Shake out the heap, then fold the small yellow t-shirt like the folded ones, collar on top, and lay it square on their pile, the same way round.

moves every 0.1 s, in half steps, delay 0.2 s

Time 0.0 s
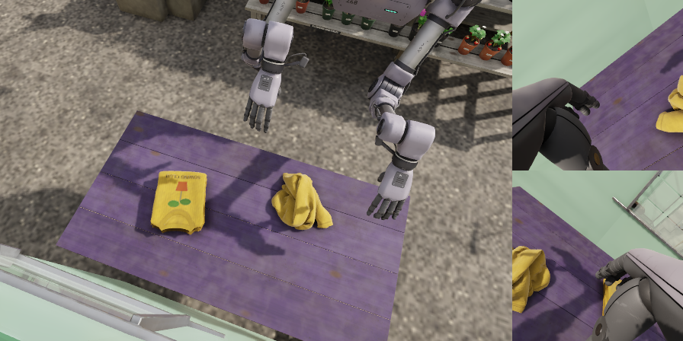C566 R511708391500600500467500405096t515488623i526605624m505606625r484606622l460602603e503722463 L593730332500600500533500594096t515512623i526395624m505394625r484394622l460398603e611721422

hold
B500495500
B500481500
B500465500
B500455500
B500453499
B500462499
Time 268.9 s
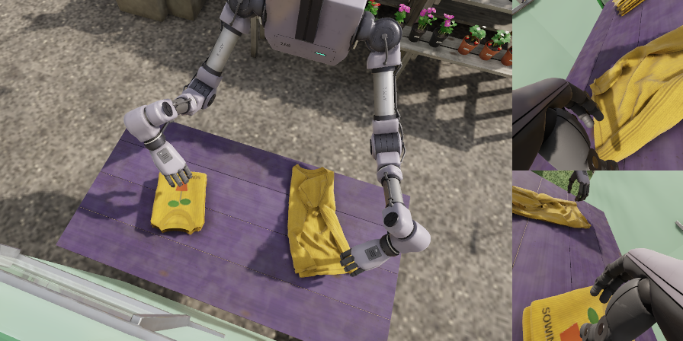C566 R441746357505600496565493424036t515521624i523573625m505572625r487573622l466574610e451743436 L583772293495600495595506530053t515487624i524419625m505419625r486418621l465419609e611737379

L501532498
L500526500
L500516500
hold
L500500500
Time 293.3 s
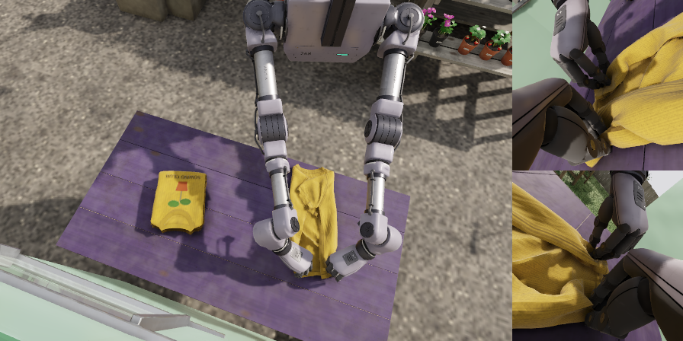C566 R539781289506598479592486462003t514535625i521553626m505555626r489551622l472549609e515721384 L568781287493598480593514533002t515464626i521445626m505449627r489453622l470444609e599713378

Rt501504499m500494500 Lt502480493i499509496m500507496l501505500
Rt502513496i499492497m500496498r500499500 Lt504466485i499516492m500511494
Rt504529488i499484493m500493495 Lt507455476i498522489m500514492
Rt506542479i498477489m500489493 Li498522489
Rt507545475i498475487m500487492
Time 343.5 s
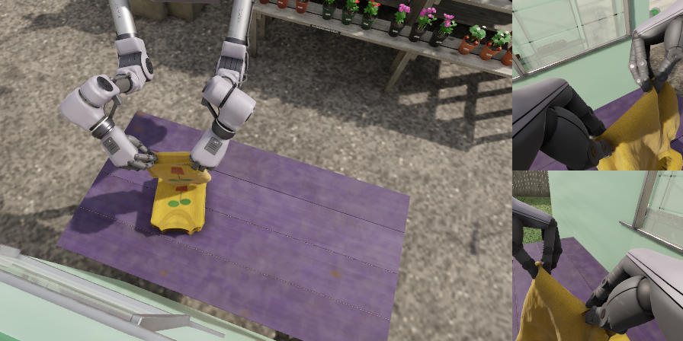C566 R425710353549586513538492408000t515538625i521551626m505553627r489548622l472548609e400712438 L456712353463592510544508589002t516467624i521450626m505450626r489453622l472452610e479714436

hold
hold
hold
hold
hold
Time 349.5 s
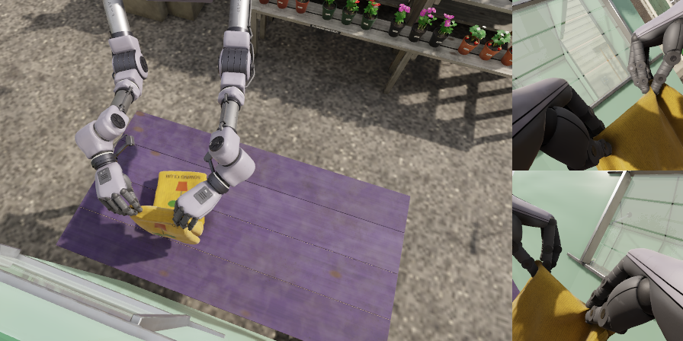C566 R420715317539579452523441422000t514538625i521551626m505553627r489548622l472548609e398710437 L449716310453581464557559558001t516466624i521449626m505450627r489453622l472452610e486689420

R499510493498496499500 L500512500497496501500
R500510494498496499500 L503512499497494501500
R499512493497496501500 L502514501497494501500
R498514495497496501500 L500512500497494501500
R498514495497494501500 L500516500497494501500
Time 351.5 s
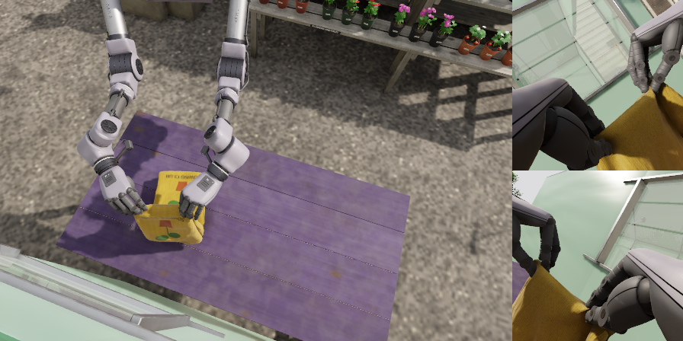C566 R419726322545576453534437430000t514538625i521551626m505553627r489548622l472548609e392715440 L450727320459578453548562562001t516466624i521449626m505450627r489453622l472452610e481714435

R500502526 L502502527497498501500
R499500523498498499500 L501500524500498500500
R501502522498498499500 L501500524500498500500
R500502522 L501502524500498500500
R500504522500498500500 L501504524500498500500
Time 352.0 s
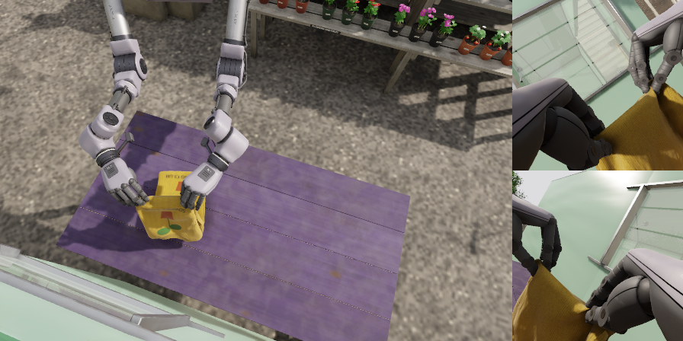C566 R420726329545576453536436432000t514538625i521551626m505553627r489548622l472548609e393720445 L450727326460578452547563562001t516466624i521449626m505450627r489453622l472452610e479721442

R500504520 L500504522
R501504518500498500500 L500506520
R501506518 L502506520498498499500
R500508520500498500500 L500506520
R499508519 L500508520
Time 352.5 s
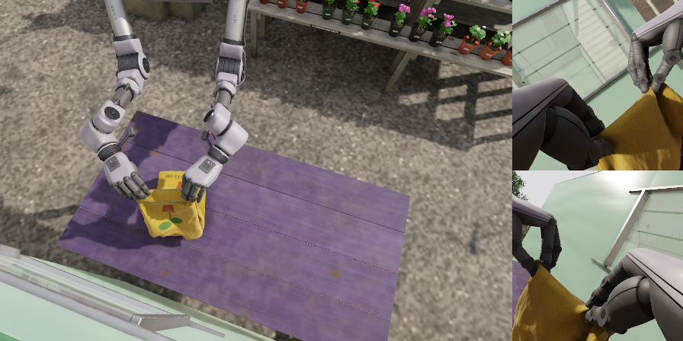C566 R420727334546576454537436432000t514538625i521551626m505553627r489548622l472548609e394724449 L450729332461578451546563563001t516466624i521449626m505450627r489453622l472452610e478725448

R499506517497498501500 L501508518499500502500
R500508515 L501510518
R500508515 L499508517500498500500
R500510515 L499508517
R501508513500498500500 L500508515
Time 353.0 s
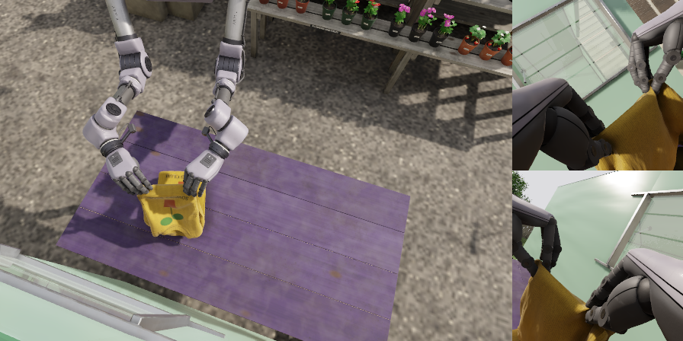C566 R420729339546575454538436434000t514538625i521551626m505553627r489548622l472548609e394727453 L451731337461577450545564563001t516466624i521449626m505450627r489453622l472452610e477729453

R501508513 L501508513
R499508513 L501508513
R500508511 L501508513497498501500
R501506509 L500508511
R501506509 L501506509
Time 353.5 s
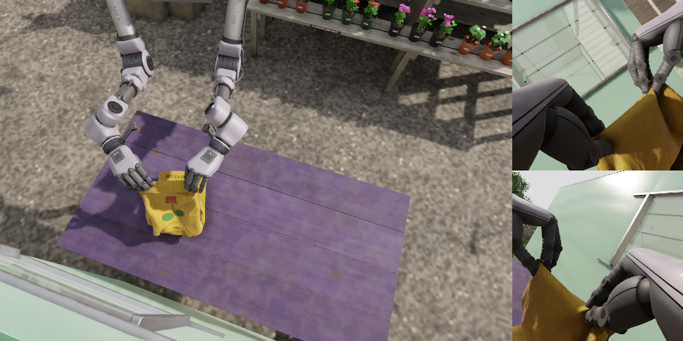C566 R420732342547575454539436434000t514538625i521551626m505553627r489548622l472548609e395730457 L451733342461577449544564563001t516466624i521449626m505450627r489453622l472452610e476732458

L500502504
hold
hold
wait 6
R498504506498498499500 L500502504
R498508510 L501506509
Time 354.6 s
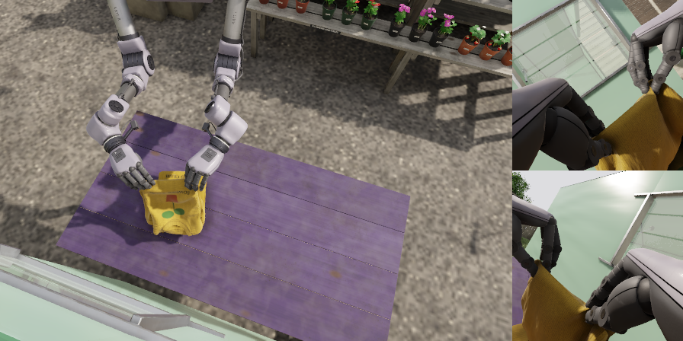C566 R420733344547576454539436434000t514538625i521551626m505553627r489548622l472548609e395730458 L451734343462576448544564563001t516466624i521449626m505450627r489453622l472452610e475733459

R499510513 L500510515
R501510513501500498500 L502512516
R502514516501498498500 L502512516
R499516517501498498500 L502514516
R499516519 L499516519499502502500
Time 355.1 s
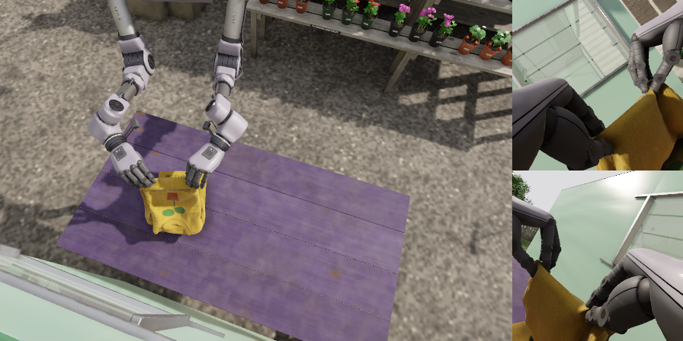C566 R420735347548575454539435435000t514538625i521551626m505553627r489548622l472548609e394732462 L451736346462576448544564563001t516466624i521449626m505450627r489453622l472452610e475734463

R499516519501498498500 L501516518
R501518518 L503518519
R499518517501498498500 L501518518
R500520520499498497500 L500520520
R499520519499498497500 L500520520
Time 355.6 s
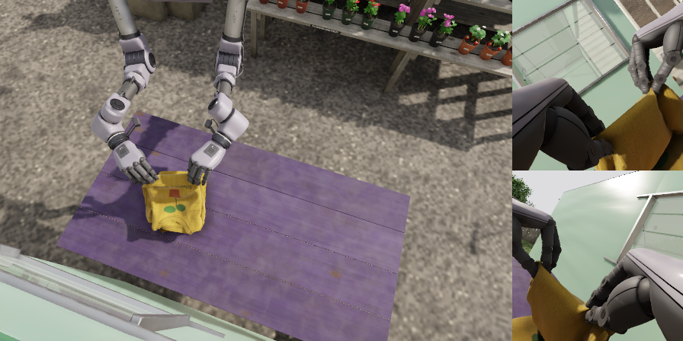C566 R420739351550574455539435435000t514538625i521551626m505553627r489548622l472548609e394734465 L451740350461576448544565562001t516466624i521449626m505450627r489453622l472452610e476736467

R499522519 L501520518497502501500
R499520517498498499500 L501520518
R502522516 L501520518
R500522515498498499500 L499522517499502502500
R500520515 L500522515
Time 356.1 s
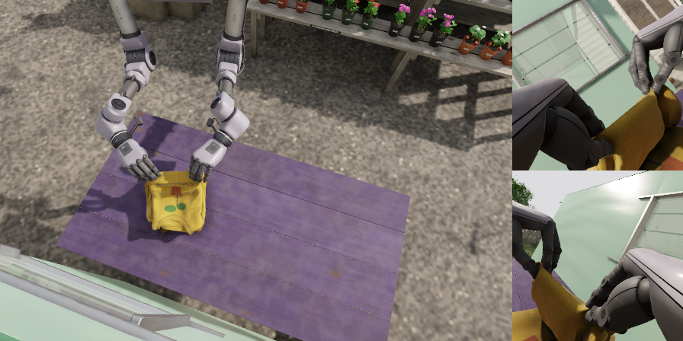C566 R420745356552573455539434436000t514538625i521551626m505553627r489548622l472548609e393737470 L451745355460575448544566561001t516466624i521449626m505450627r489453622l472452610e476739472

R500520515498498499500 L503522514497502501500
R500520515 L501520513
R499520513499500497500 L501518513497500501500
R500518511497500497500 L500518511
R500516511498498499500 L500516511499502502500
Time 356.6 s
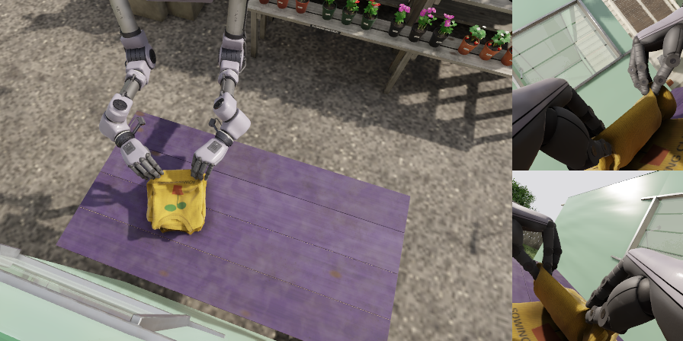C566 R420750360553572455539433437000t514538625i521551626m505553627r489548622l472548609e392739475 L451751359458574447544567559001t516466624i521449626m505450627r489453622l472452610e478740477

R499514508 L501514509
R500512506498498499500 L501512507497500501500
R500508504498500499500 L501508503
hold
hold
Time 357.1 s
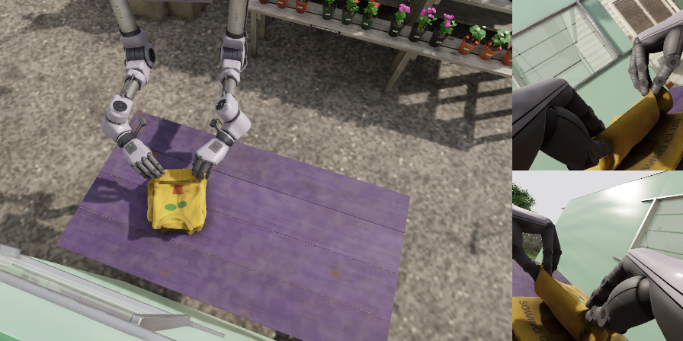C566 R420754362554571454539431439000t514538625i521551626m505553627r489548622l472548609e390740478 L451755361458573446544569558001t516466624i521449626m505450627r489453622l472452610e479741480

hold
hold
L499500502
hold
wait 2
R500506504 L500506504
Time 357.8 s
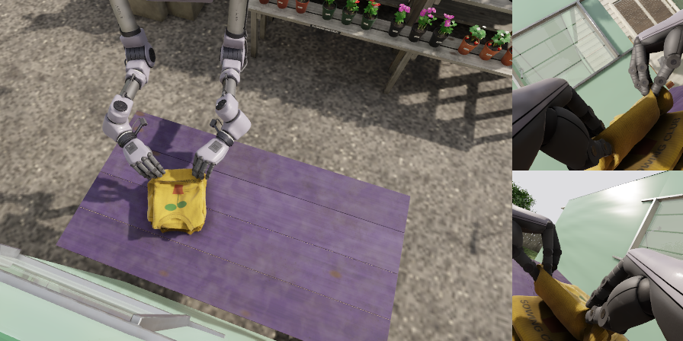C566 R420754362554571454539431439000t514538625i521551626m505553627r489548622l472548609e390740478 L451755361458573446544569558001t516466624i521449626m505450627r489453622l472452610e479741480

R501512507498498499500 L501510507497500501500
R500516511496498498500 L502516512496500500500
R499518513494500500500 L502518512494500500500
R501520513494500500500 L502520512494500500500
R502522512494498500500 L502522512494500500500
R501520509494498500500 L502520512493500501500
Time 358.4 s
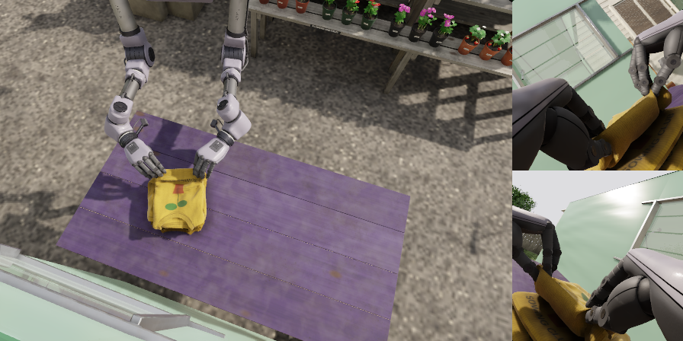C566 R421757364554569452539429441000t514538625i521551626m505553627r489548622l472548609e389741481 L451758363458571444544571556001t516466624i521449626m505450627r489453622l472452610e480742484

R499518508494500500500 L501518509493500501500
R499518508494500500500 L501518507494500500500
R500514506 L502514505494502500500
R499506502498500499500 L501508503
hold
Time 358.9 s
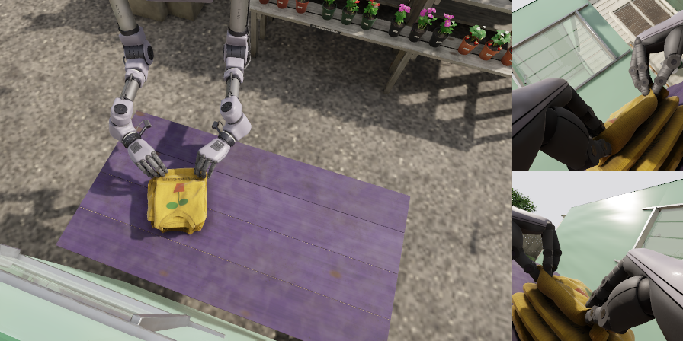C566 R421762367555566449539426446000t514539625i521551626m505553627r489548622l472548609e387742483 L452763366458567440544574552001t516466624i521449626m505450627r489453622l472452610e483743486

hold
hold
Rt506539479i498479490m500487492r500501500l500502501 Lt504464483i498523489m500512493r500498500l500498500
Rt503520491i500496498m500498496r499509501l499506501 Lt501481493i499507496m500500497r499492500l498491501
Rt501495499i501511500m500512500r499516501l496518501 Lt499502499i501489500m500488500r498482500l497484501
Rt501485499i501516500m500515499r498521501l496519500 Lt499511501i501484500m500486499r498481500l496481500
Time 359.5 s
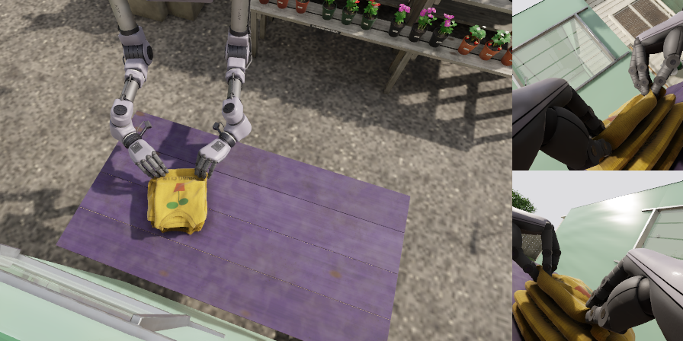C566 R421762367555566448539425446000t514538625i521551626m505553627r489548622l472549609e387742483 L452764366457567439544574550001t516465624i521448626m505449627r489452622l472452609e483743486

Rt500482500i502518499m500513498r499514500 Lt499514501i502482499m500485498
R500500500t500487500i501510499r499507499 Li501490499
Rt500496500i500503499m500502499r500501499 Lt499509501i500498499m500496499
Rm500499501 L499502502t499508501
Ri500499500 Lt499508501
